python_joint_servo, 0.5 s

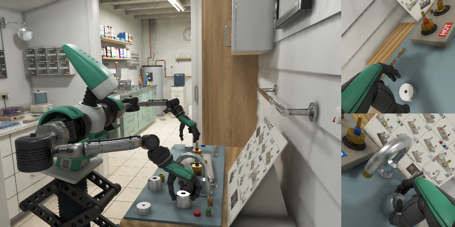R joints 113 76 -97 110 78 -54 22, 570 -303 40, 1 -1 -100, 96 27 1, 46, tips 15 16 124, 24 77 125, 7 78 125, -10 41 61, -21 40 55. L joints 85 90 -64 121 84 -59 13, 501 322 65, 0 1 -100, -94 34 0, 65, tips 15 -7 124, 24 -87 126, 6 -86 125, -10 -40 66, -21 -39 60. Torso joints 143. Base. Camera 713 -1161 470, -20 96 -17, 98 20 -2
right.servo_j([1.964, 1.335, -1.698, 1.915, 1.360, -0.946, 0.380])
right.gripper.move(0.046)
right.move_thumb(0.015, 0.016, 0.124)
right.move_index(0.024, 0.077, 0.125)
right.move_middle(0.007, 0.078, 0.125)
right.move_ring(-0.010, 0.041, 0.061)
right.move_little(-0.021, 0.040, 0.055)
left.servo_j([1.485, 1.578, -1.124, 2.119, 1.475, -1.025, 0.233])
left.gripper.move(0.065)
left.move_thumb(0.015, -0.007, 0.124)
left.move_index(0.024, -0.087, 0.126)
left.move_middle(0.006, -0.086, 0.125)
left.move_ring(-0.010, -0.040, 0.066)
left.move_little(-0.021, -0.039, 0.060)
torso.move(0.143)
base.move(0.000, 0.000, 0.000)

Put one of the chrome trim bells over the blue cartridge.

right.servo_j([2.097, 1.419, -1.575, 2.139, 1.438, -1.186, 0.491])
right.gripper.move(0.032)
right.move_thumb(0.016, 0.039, 0.119)
right.move_index(0.023, 0.065, 0.123)
right.move_middle(0.006, 0.067, 0.122)
right.move_ring(-0.010, 0.042, 0.056)
right.move_little(-0.021, 0.041, 0.052)
left.servo_j([1.479, 1.575, -1.131, 2.115, 1.469, -1.018, 0.233])
left.move_thumb(0.015, -0.007, 0.125)
left.move_index(0.024, -0.088, 0.125)
left.move_ring(-0.010, -0.040, 0.065)
torso.move(0.146)
